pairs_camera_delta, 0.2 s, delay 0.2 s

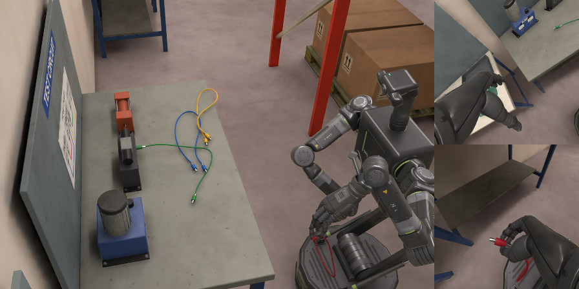R 450 425 1982, -27 95 13, -64 -29 71, 11, tips 14 32 124, 25 58 125, 6 57 126, -10 43 56, -22 42 51. L 361 228 1350, 11 72 69, 97 -22 8, 96, tips 15 12 123, 21 -106 124, 4 -106 125, -13 -107 122, -28 -104 102. Base. Camera 2264, 1 -74 -67

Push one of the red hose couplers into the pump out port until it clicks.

R: position x=-36 y=-48 z=-47 rotation rx=-5.3 ry=-5.8 rz=-3.9 grip=-11 thumb thumb_x=+6 thumb_y=+22 thumb_z=-8 index index_x=-3 index_y=-12 index_z=-5 middle middle_x=+0 middle_y=-11 middle_z=-5 ring ring_x=+0 ring_y=+0 ring_z=+0 little little_x=+0 little_y=+0 little_z=+0 | L: position x=+0 y=-1 z=+0 | base forward=+0 left=+0 turn_left=+0.0
